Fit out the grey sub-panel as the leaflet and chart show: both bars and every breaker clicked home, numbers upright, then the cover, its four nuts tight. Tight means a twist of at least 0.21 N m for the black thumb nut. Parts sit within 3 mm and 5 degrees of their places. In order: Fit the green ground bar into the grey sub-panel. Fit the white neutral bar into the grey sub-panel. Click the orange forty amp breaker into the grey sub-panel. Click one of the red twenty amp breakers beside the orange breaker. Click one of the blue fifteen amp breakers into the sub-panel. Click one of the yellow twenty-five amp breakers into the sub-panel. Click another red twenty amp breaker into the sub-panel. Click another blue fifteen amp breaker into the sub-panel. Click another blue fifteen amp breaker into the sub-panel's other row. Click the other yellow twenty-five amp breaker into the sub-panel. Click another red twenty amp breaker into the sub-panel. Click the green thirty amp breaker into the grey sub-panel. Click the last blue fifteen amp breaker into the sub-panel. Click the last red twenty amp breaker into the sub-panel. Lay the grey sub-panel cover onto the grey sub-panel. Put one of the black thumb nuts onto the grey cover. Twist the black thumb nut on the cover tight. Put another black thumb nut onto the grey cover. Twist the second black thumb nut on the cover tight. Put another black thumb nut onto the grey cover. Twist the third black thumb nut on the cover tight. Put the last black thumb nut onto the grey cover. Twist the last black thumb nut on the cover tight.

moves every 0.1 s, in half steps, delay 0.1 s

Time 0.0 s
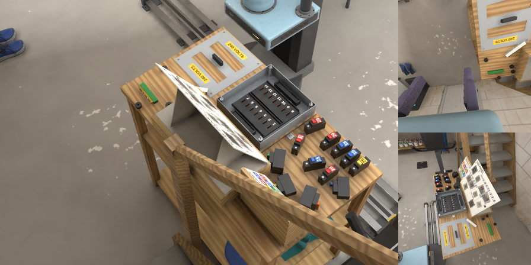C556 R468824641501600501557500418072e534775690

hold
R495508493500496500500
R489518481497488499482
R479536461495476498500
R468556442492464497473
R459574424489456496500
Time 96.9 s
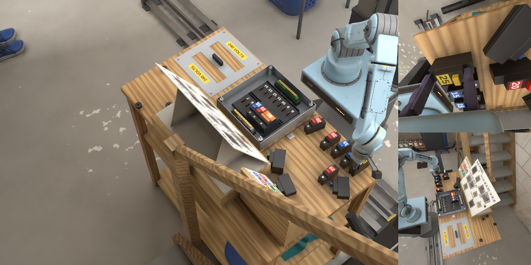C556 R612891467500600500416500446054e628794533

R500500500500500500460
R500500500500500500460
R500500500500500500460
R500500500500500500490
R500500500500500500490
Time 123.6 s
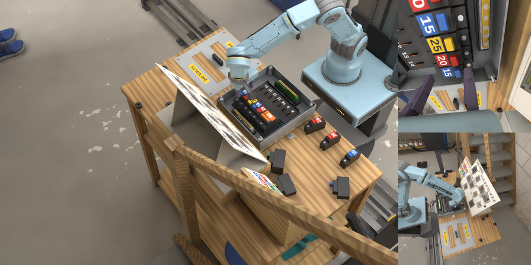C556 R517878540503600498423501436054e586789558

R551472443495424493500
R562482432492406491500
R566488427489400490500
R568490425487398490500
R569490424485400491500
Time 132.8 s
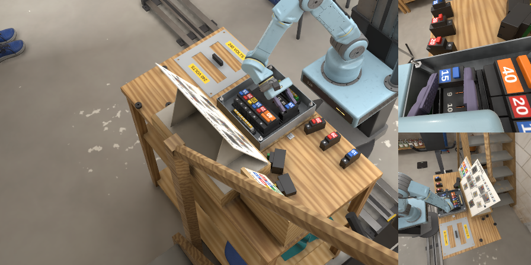C556 R557883524551550430418501442043e574789576

R503498501
hold
hold
hold
R503496501
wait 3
R503496501498500501511
hold
hold
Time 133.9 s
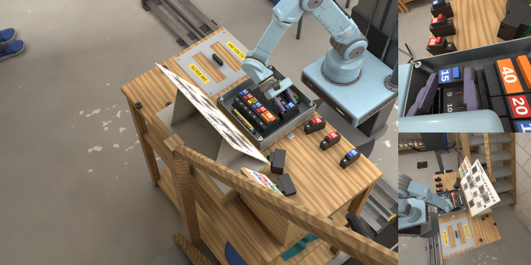C556 R557883524550550429418501442048e575789576

hold
R503494501
R500488500
R501476497500496504500
R500462491498492512500
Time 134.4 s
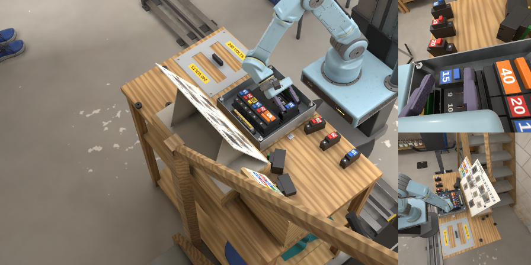C556 R557881524550550429419500442054e575788576

R502454480494484527495
R505454465490472546500
R510460454489460559500
R512468447488450568500
R510472443487442571500
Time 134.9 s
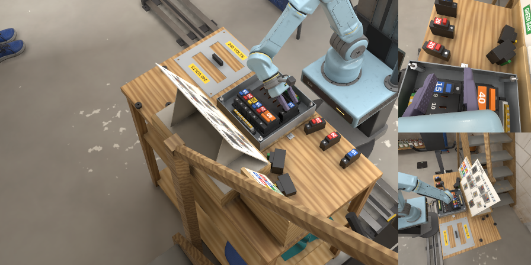C556 R559870515545564438443467425049e587782577

R512472442489436570500
R510476443493432569500
R509484440496428565500
R503500437500424559500
R499520433502422556500
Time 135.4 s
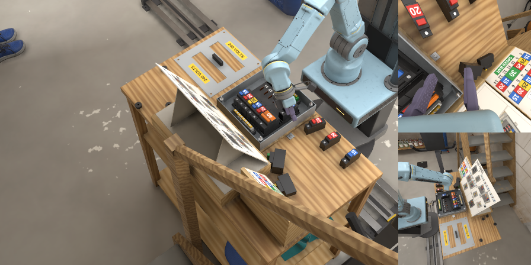C556 R561864499531585457528449419049e595780573

R494540431503420551500
R491554430507416547500
R489560429512414543500e477546416
R489562429514414537500
R490560432516418532500
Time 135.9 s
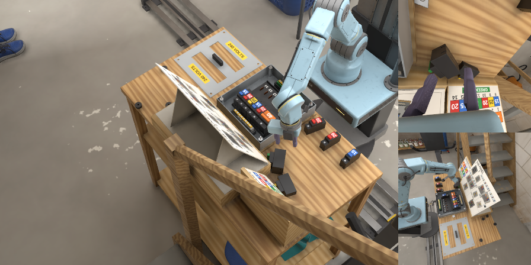C556 R559876479514597482594481471049e589789555

R489554439516424526500
R491544449515436520500
R495530467512458512500
R497516484507476506500
R498506495
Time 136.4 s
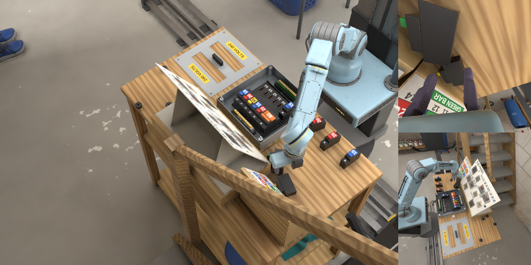C556 R557888466501600499596500527049e585803536

hold
hold
R500510500
R499522498
R497534497
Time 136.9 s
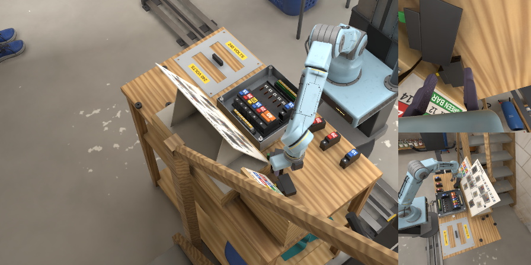C556 R556890466501600500596500529049e585804535

R495540498501500502500
R495538498
R497530497
R496518500
R496508500
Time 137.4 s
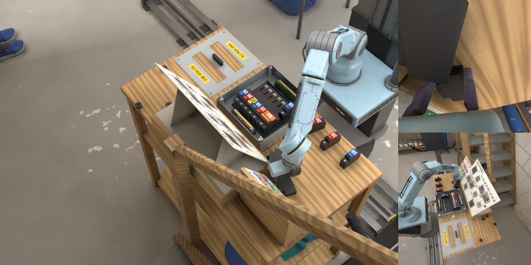C556 R555899465500600500596500529049e583808532

hold
hold
R500500500500502500460
R500500500500502500460
R500500500500500500460
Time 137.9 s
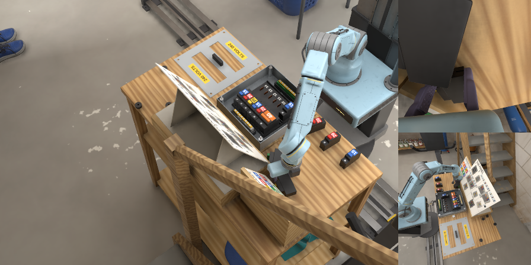C556 R555899465500600500596500528041e582809531

R500500500500500500490
R500500500500500500490
R500500500500500500490
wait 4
R509496500
R520490500500504500500
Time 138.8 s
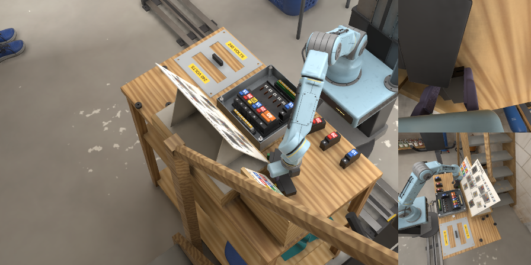C556 R555899465500600500596500528039e583809531

R540486498500510500500
R564484496500516500500
R591488498500522500500
R609494496500526500500
R618496496500530500500
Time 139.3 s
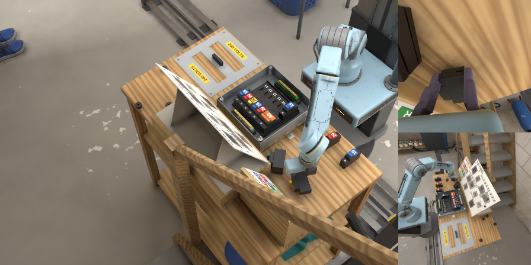C556 R572896464500600500599500514039e591804532

R617498497500530500500
R610500498499526498500
R601504497499524498500
R580508498500520500500
R556510498500514500500
